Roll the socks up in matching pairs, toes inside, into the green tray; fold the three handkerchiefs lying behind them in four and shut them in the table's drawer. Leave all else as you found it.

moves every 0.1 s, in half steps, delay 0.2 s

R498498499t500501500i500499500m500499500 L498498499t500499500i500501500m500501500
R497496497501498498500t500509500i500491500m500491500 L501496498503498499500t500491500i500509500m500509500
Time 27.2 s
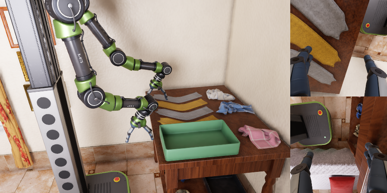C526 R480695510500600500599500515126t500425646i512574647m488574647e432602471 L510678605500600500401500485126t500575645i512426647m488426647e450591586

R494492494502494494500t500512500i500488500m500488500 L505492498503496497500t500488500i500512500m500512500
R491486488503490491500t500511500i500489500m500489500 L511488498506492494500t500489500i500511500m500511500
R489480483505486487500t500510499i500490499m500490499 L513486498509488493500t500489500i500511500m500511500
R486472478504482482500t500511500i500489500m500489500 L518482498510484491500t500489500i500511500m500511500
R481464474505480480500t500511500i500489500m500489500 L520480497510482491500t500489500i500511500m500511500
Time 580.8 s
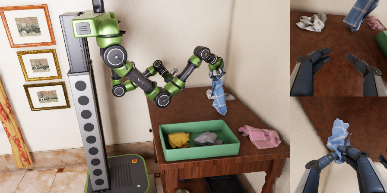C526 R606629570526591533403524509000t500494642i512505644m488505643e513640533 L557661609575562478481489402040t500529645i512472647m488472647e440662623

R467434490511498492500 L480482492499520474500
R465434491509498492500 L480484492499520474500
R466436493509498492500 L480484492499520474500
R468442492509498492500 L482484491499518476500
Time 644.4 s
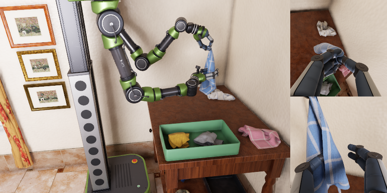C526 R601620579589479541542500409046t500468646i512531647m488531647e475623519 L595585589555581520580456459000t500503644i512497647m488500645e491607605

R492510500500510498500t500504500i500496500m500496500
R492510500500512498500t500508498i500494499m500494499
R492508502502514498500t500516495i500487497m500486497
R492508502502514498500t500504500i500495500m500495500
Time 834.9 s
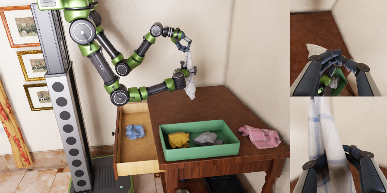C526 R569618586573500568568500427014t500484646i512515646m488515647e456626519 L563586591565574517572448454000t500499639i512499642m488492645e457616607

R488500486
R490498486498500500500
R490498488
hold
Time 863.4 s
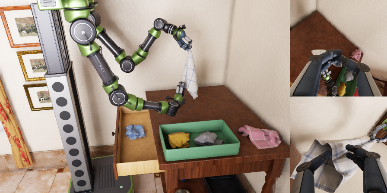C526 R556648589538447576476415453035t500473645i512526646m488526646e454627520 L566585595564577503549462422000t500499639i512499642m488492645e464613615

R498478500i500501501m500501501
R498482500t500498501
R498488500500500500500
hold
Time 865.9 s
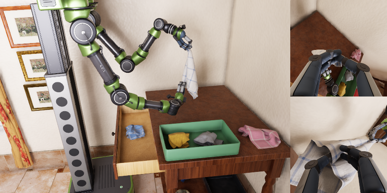C526 R557647590536446576476416451005t500489645i512511646m488511646e455626521 L566585595564577503549462422000t500499639i512499642m488492645e464613615

R498500500t500505500i500495500m500495500
Rt500504500i500495500m500495500
Rt500504500i500495500m500495500
Rt500505500i500494500m500494500
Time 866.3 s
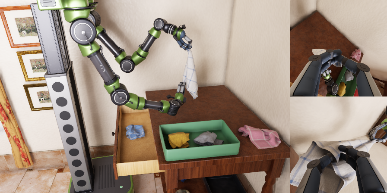C526 R557647590536446576476416451000t500493645i512507647m488507647e456626521 L566585595564577503549462422000t500499639i512499642m488492645e464613615

Rt500504498i500496498m500497498
Rt500517491i500486493m500486493
Rt500528482i500477487m500477487
Rt500533478i500472484m500473485
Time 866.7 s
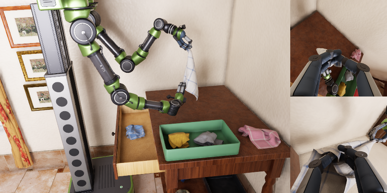C526 R557647590536446576476416451000t500494646i512506648m488505648e456626521 L566585595564577503549462422000t500499639i512499642m488492645e464613615

Rt500532478
hold
hold
hold
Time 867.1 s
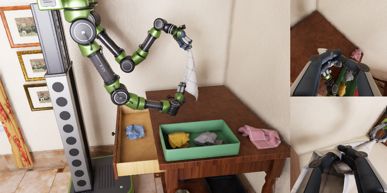C526 R557647590536446576476416451000t500496645i512506647m488502646e456626521 L566585595564577503549462422000t500499639i512499642m488492645e464613615

Rt500531479
hold
hold
R496496497501502504500 L499500506
R495492493501504510500 L502502512502502498500
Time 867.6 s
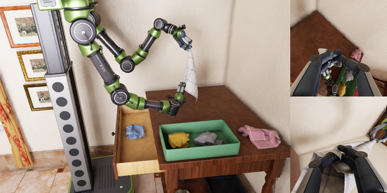C526 R557647590536446576476416451000t500496645i512506647m488502646e456626521 L566585595564577503549462422000t500499639i512499642m488492645e464613615

R492488489502506516500 L505504519502506498500
R490484486501508520500 L506506525505508497500
R489478482502510525500 L508508529505508497500
R489474480502510531500 L511510534507510497500
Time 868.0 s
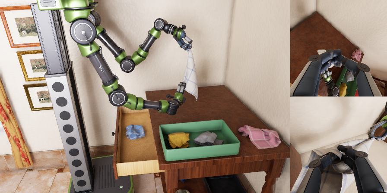C526 R556646589541448575480415451000t500496645i512506647m488502646e453627520 L567585597565576503548462421000t500499639i512499642m488492645e464613615

R487470478503512535500 L513512536507510495500
R489466478505512537500 L514516541509512495500
R489464478504514539500 L514518541509512495500
R489462478504514539500 L512520540507514495500
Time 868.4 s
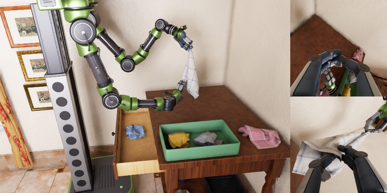C526 R555643586553455572491413452000t500496645i512506647m488501646e444630518 L569587602566575502543464417000t500499639i512499642m488492645e464613618

R491460478504514539500 L513520538507512495500
R493460479504514539500 L511522536507512495500
R495458481504516541500 L511522534509512495500
R495456481504516541500 L511524532509512495500
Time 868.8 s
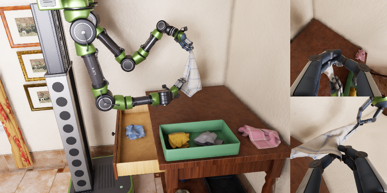C526 R554637583566466567506414450000t500496645i512506647m488501646e435631516 L571590608568573500536466413000t500499639i512499642m488492645e463614622

R496454483504516541500 L511524532509514495500
R496454485504514541500 L510526530507514495500
R500452488504514541500 L508526529507514495500
R500452488502514541500 L508528526507512495500
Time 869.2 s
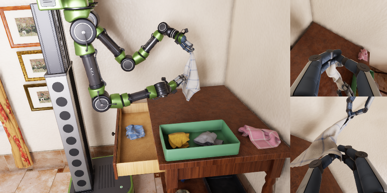C526 R554631580577481560520417447000t500496645i512506647m488501646e431632515 L574594613570571499530470409000t500499639i512499642m488492645e462614625

R501450490502514541500 L506526525507512495500
R501448490502514539500 L507528523507512495500
R503444490504516539500 L507530523507512495500
R505444491504516541500 L507534521507510495500
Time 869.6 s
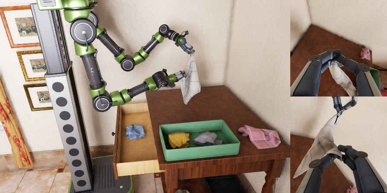C526 R554624578584498554534424445000t500496645i512506647m488501646e432632515 L575599617572570497522472407000t500499639i512499642m488492645e461615628

R507440491504516541500 L505536521507510495500
R507440493502514541500 L505538519507510495500
R509436493502514541500 L505540519507510497500
R511436496502514541500 L506540517507510497500
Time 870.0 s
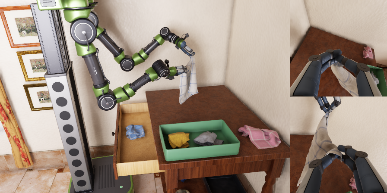C526 R556616577587515548545434440000t500496645i512506647m488501646e438631517 L577604620573568495516475404000t500499639i512499642m488492645e460615630

R511436496502514539500 L504540515507510497500
R511438496503514537500 L502538512507510495500
R510442498503512533500 L500536512507510497500
R510448498504510529500 L501530510505508497500
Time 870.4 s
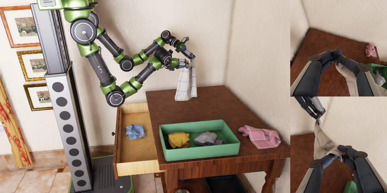C526 R557607576585533541553445436000t500496645i512506647m488500646e449628521 L578611623574567493511478403000t500499639i512499642m488492645e459616631

R508458499502508525500 L499526508504506499500
R506466499501506518500 L499520504504506499500
R502478498500504512500 L498512502502504498500
L498506500
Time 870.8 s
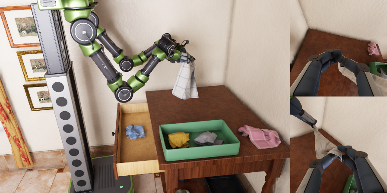C526 R559600576581545538557454432000t500496645i512506648m488500646e460624524 L578616625575566492506481402000t500499639i512499642m488492645e457617632

R498494500
hold
hold
hold
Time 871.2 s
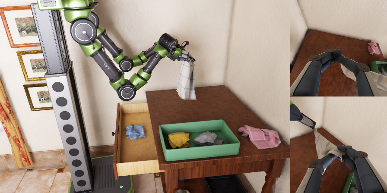C526 R560598576579549537558457431000t500496645i512506648m488500646e464622525 L578617625575566491505482402000t500499639i512499642m488492645e457617632

hold
hold
hold
L498498498
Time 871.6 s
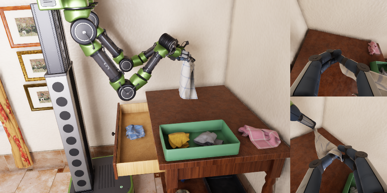C526 R560598576579549537558457431000t500496645i512506648m488500646e464622525 L578617625575566491505482402000t500499639i512499642m488492645e457617632

hold
hold
hold
hold
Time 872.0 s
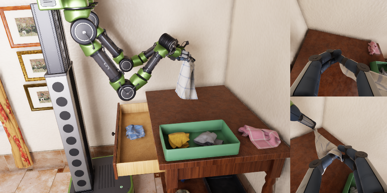C526 R560598576579549537558457431000t500496645i512506648m488500646e464622525 L578617625575566491505482402000t500499639i512499642m488492645e457617632

hold
hold
hold
hold
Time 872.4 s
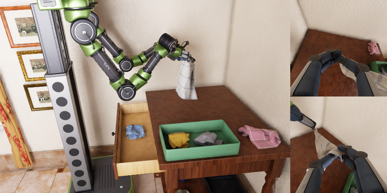C526 R560598576579549537558457431000t500496645i512506648m488500646e464622525 L578617625575566491505482402000t500499639i512499642m488492645e457617632

hold
hold
hold
hold
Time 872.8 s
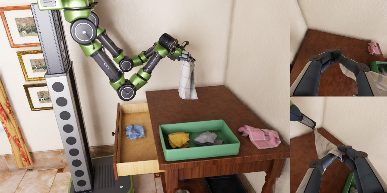C526 R560598576579549537558457431000t500496645i512506648m488500646e464622525 L578617625575566491505482402000t500499639i512499642m488492645e457617632

hold
hold
hold
hold
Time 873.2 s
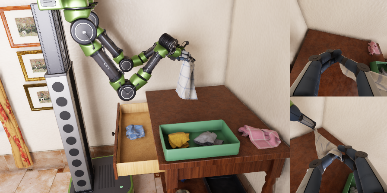C526 R560598576579549537558457431000t500496645i512506648m488500646e464622525 L578617625575566491505482402000t500499639i512499642m488492645e457617632

hold
hold
hold
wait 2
Lt500487493i500511495m500518491
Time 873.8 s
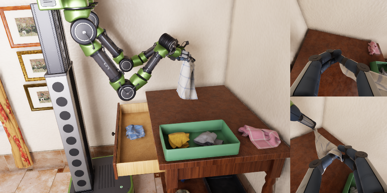C526 R560598576579549537558457431000t500496645i512506648m488500646e464622525 L578617625575566491505482402000t500499639i512499642m488492645e457617632

Lt500499500i500502499m500508496
Lt500513505i500489503m500495500
Lt500517506i500487503m500492501
Li500489503m500491502
hold
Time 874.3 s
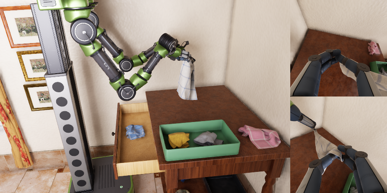C526 R560598576579549537558457431000t500496645i512506648m488500646e464622525 L578617625575566491505482402000t500502641i512496644m488494644e457617632

Lt500502501
Lt500502500i500497500m500498500
Lt500503500i500496500m500497500
Li500497500
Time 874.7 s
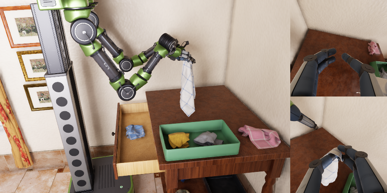C526 R560598576579549537558457431000t500496645i512506648m488500646e464622525 L578617625575566491505482402014t500516646i512486646m488485646e457617632

hold
Lt500502500i500498500m500498500
L495498503500502498500t500505500i500495500m500494500
R500496500 L493498507501504496500
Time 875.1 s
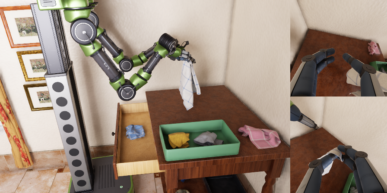C526 R560598576579549537558457431000t500496645i512506648m488500646e464622525 L578617625575566491505482402019t500519646i512482647m488483646e457617632

R500494500 L488498514501506492500
R502492500 L483498520500508488500
R502490498 L478500525500510486500
R502490498 L474500526499512482500
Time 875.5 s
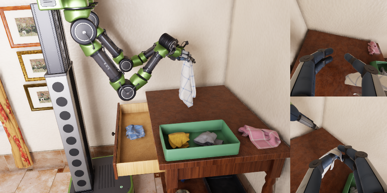C526 R560598576579548537558457431000t500496645i512506648m488500646e465622525 L578617625576564490503482402029t500524646i512478647m488478646e456617632

R502488498 L470502524499512482500
R502488500 L469500520499514480500t500501500i500499500m500499500
R504486501 L468500511499514478500
R504486501 L467502505500516476500i500499500
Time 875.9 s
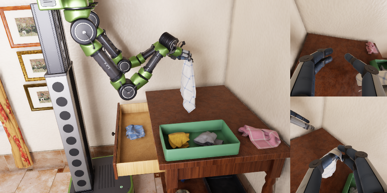C526 R560597576579549537558457431000t500496645i512506648m488500646e466621526 L575617629580558486496482402030t500524646i512477647m488477646e452620634

R504486499 L464504497500518476500
R504486499 L462508494500518474500
R504486499 L459512490500518474500
R502486498 L458518486498518471500
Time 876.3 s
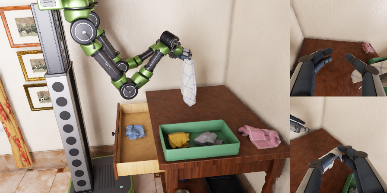C526 R561595576579549537558457431000t500496645i512506648m488500646e468620526 L570617631585548479485483403031t500525646i512476647m488476646e447622635

R502486500 L454524483498518471500
R502486500 L452528481498518473500
R504488501 L451534477500520474500
R504488499 L450536472500520474500
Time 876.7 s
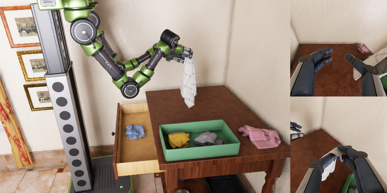C526 R562593576579549537558457431000t500496645i512506648m488500646e469619526 L564620629589535470474485405032t500525646i512476647m488476646e440625634

R504488499 L448542468500520474500
R504486499 L445544463498518473500
R504486499 L444546457498518471500
R504486499 L442550453500518474500
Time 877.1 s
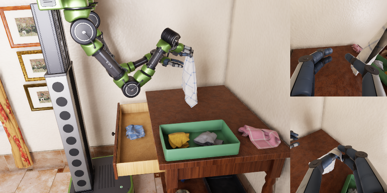C526 R563591576579549537558457431000t500496645i512506648m488500646e471618527 L556625625589522461462489408032t500525646i512476647m488476646e433628632

R502488498 L445548451500518474500
R502490500 L448544454499516478500
R502492500 L456540457499514482500
R500492500 L465532464500512484500
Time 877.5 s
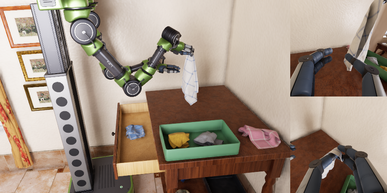C526 R564589576579548537558457431000t500496645i512506648m488500646e473617527 L548632618587509452452495412032t500525646i512476647m488476646e426630630

L474524474
R498496500502502500500 L484512484
hold
hold
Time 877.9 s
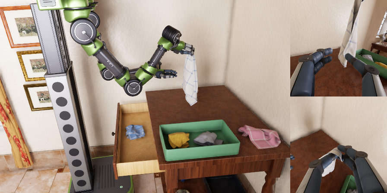C526 R565588576579549537558457431000t500496645i512506648m488500646e473616527 L542638612584501446446500416032t500525646i512476647m488476646e423630628

R498498498500500500500
hold
hold
hold
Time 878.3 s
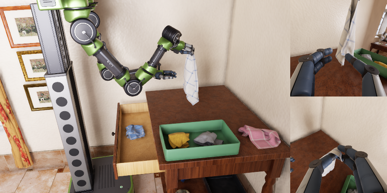C526 R565588576580548536558457430000t500496645i512506648m488500646e473616528 L541638611584500446446500416032t500525646i512476647m488476646e422631628

hold
hold
hold
hold
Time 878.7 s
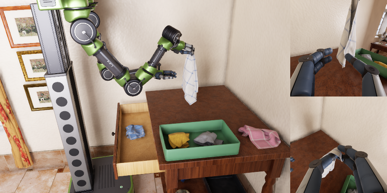C526 R565588576579549536558457431000t500496645i512506648m488500646e473616527 L541638611584500446446500416032t500525646i512476647m488476646e422631628

hold
hold
hold
hold
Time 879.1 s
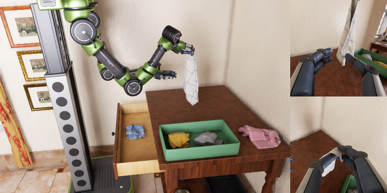C526 R565588576579549536558457431000t500496645i512506648m488500646e473616527 L541638611584500446446500416032t500525646i512476647m488476646e422631628

hold
hold
hold
hold
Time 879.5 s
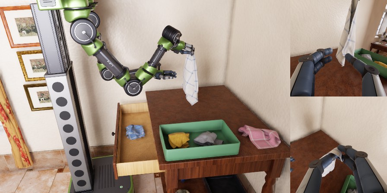C526 R565588576579549536558457431000t500496645i512506648m488500646e473616527 L541638611584500446446500416032t500525646i512476647m488476646e422631628

hold
hold
hold
hold
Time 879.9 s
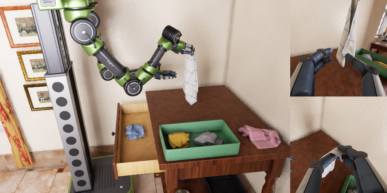C526 R565588576579549536558457431000t500496645i512506648m488500646e473616527 L541638611584500446446500416032t500525646i512476647m488476646e422631628

hold
hold
hold
hold
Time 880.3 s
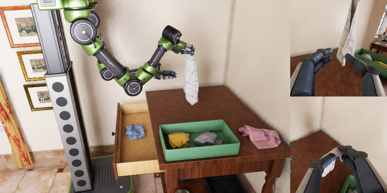C526 R565588576579549536558457431000t500496645i512506648m488500646e473616527 L541638611584500446446500416032t500525646i512476647m488476646e422631628

hold
hold
hold
hold
hold
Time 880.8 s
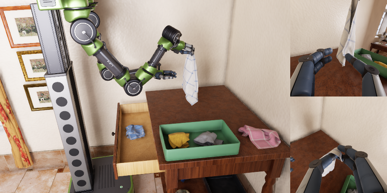C526 R565588576579549536558457431000t500496645i512506648m488500646e473616527 L541638611584500446446500416032t500525646i512476647m488476646e422631628

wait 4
L503502496500504500500t500501500i500499500m500499500
L505504493498510500500
R498498500 L512508486498516500500
L517512482500520500500i500499500
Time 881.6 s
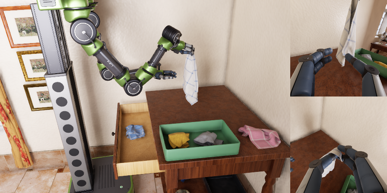C526 R565588576579549536558457431000t500496645i512506648m488500646e473616527 L541639611584500446446500416032t500525646i512476647m488476646e423630628

L519514479500522500500
L519514479500522500500
L519514479500524500500
L520514477500524500500
